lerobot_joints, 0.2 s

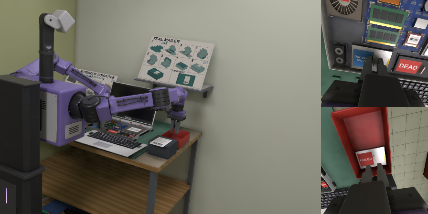R joints 117 57 53 75 -43 -97 41, 565 -439 909, 0 0 -100, 1 -100 0, 16. L joints 117 9 53 90 -40 -72 85, 489 8 855, 0 0 -100, 1 -100 0, 16. Torso joints 682. Base. Camera -1002 -1055 1486, 88 40 -26, 44 -89 10
{"right_j1.pos": 117.4, "right_j2.pos": 57.4, "right_j3.pos": 52.7, "right_j4.pos": 75.1, "right_j5.pos": -42.9, "right_j6.pos": -97.2, "right_j7.pos": 40.8, "right_grip.pos": 17, "left_j1.pos": 116.7, "left_j2.pos": 9.0, "left_j3.pos": 53.2, "left_j4.pos": 90.5, "left_j5.pos": -40.1, "left_j6.pos": -72.0, "left_j7.pos": 85.1, "left_grip.pos": 17, "t1.pos": 682.1, "forward.pos": 0.0, "left.pos": 0.0, "turn_left.pos": 0.0}

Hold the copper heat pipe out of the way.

{"right_j1.pos": 117.4, "right_j2.pos": 57.4, "right_j3.pos": 52.7, "right_j4.pos": 75.1, "right_j5.pos": -42.8, "right_j6.pos": -97.3, "right_j7.pos": 40.9, "right_grip.pos": 17, "left_j1.pos": 119.0, "left_j2.pos": 9.3, "left_j3.pos": 54.0, "left_j4.pos": 89.9, "left_j5.pos": -39.8, "left_j6.pos": -73.2, "left_j7.pos": 85.2, "left_grip.pos": 17, "t1.pos": 681.6, "forward.pos": 0.0, "left.pos": 0.0, "turn_left.pos": 0.0}
